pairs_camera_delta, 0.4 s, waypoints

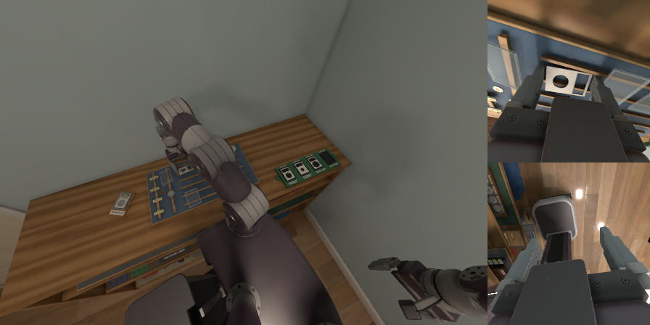R 401 332 440, 0 55 83, 52 71 -47, 94. L -308 22 841, 8 72 69, 87 -39 30, 75. Base. Head 59 56. Camera 742, 0 -55 -83

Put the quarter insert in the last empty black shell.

R: position x=+0 y=+0 z=+0 rotation rx=+0.0 ry=+0.1 rz=+0.0 | L: position x=+0 y=-3 z=-3 grip=-8 | base forward=+0 left=+0 turn_left=+0.0 | head pan=-0.1 tilt=+0.0
